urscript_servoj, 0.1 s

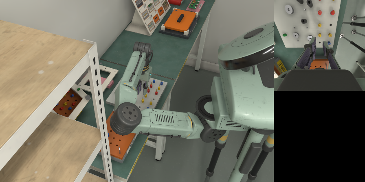R joints -23 109 74 120 -115 -94 8, 514 -255 91, 0 0 -100, -95 33 0, 21. Torso joints 570. Base. Camera 451 755 1094, 6 -71 -71, -100 -8 0
servoj([-0.4067, 1.9064, 1.2834, 2.0986, -2.0069, -1.6395, 0.1481])
rq_move(211)
set_torso([0.570])
set_base([0.000, 0.000, 0.0000])

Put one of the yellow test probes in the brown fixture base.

servoj([-0.3815, 1.8701, 1.3426, 2.1300, -1.9467, -1.5941, 0.1163])
